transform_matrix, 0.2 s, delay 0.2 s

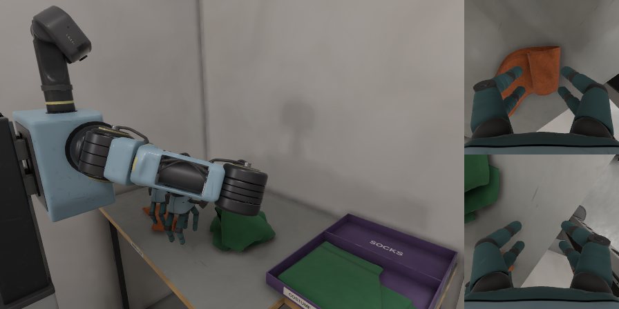R 289 -140 116, 0 0 -100, -91 -42 0, 59, tips 19 -38 131, 19 37 131, -19 37 131, -19 -37 131. L 353 102 53, 4 3 -100, -84 -54 -5, 57, tips 19 37 131, 19 -36 131, -19 -36 131, -19 36 131. Base. Camera -105 -785 574, 66 70 -27, 72 -69 -3
right matrix: 0.419 -0.908 0.001 0.289 -0.908 -0.419 0.005 -0.140 -0.004 -0.003 -1.000 0.116; gripper: 0.059; thumb: 0.019 -0.038 0.131; index: 0.019 0.037 0.131; middle: -0.019 0.037 0.131; ring: -0.019 -0.037 0.131
left matrix: 0.543 -0.839 0.041 0.353 -0.840 -0.542 0.030 0.102 -0.003 -0.051 -0.999 0.053; gripper: 0.057; thumb: 0.019 0.037 0.131; index: 0.019 -0.036 0.131; middle: -0.019 -0.036 0.131; ring: -0.019 0.036 0.131
base: 0.000 0.000 0.000

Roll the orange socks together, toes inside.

right matrix: 0.420 -0.908 0.001 0.288 -0.908 -0.420 0.004 -0.140 -0.003 -0.003 -1.000 0.116; thumb: 0.019 -0.037 0.131; index: 0.019 0.038 0.131
left matrix: 0.543 -0.835 0.088 0.341 -0.840 -0.540 0.058 0.095 0.000 -0.106 -0.994 0.053; gripper: 0.060; thumb: 0.019 0.038 0.131; index: 0.019 -0.039 0.131; middle: -0.019 -0.039 0.131; ring: -0.019 0.039 0.131
